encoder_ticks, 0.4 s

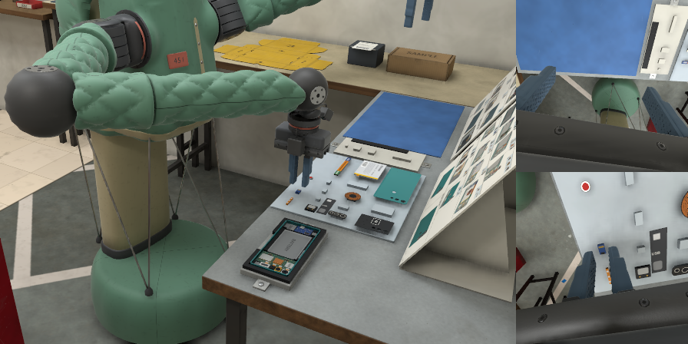R joints 99 51 -99 118 -86 85 -33, 676 -200 40, 0 0 -100, 99 17 0, 18. L joints 119 56 -95 106 -69 104 -128, 694 316 317, 0 0 -100, 0 -100 0, 110. Torso joints 488. Camera 1212 -1103 600, -52 72 -46, 80 60 3
3174,2632,922,3394,1065,3020,1667,18,3404,2690,972,3259,1263,3231,591,110,488

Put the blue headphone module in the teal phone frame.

3159,2632,917,3394,1049,3009,1669,18,3404,2690,972,3259,1263,3231,591,110,488
